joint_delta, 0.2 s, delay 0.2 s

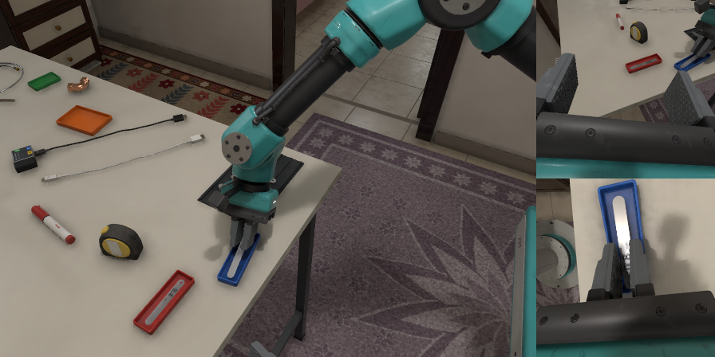R joints -21 58 85 21 36 92, 645 82 39, -4 54 -84, 100 5 -2, 12. L joints 38 19 123 105 60 2, 512 382 220, 89 -44 -12, -45 -84 -30, 94. Camera 389 517 694, 30 -65 -70, -92 -40 -2

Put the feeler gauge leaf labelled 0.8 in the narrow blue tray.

R500501501500499499510
